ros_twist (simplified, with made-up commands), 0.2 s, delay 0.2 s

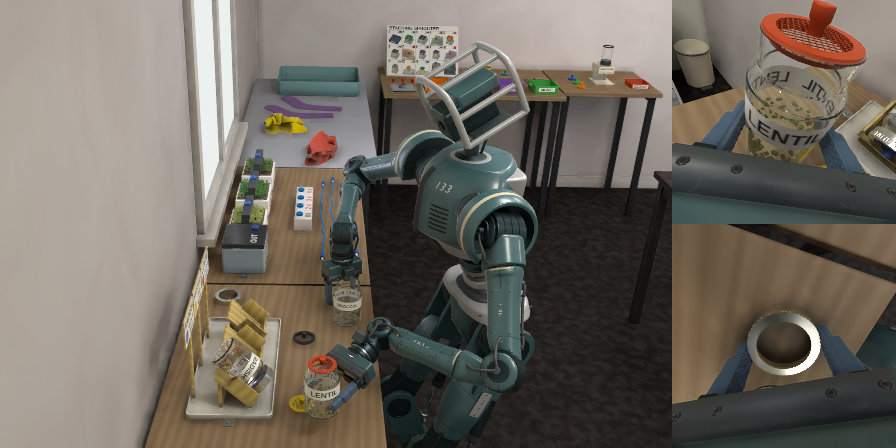R 281 -229 15, -1 0 -100, -97 -25 1, 72. L 480 294 99, 81 47 -35, 50 -87 0, 76. Base. Camera 848 1614 1193, -26 -86 -44, -96 27 2

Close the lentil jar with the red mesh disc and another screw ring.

right_twist: {linear: {x: 0.000, y: 0.000, z: 0.000}, angular: {x: 0.00, y: 0.00, z: 0.00}}
right_gripper: {position: 0.062}
left_twist: {linear: {x: -0.085, y: -0.230, z: -0.009}, angular: {x: 0.00, y: 0.01, z: 0.00}}
left_gripper: {position: 0.066}
cmd_vel: {linear: {x: 0.000, y: 0.000}, angular: {z: 0.00}}
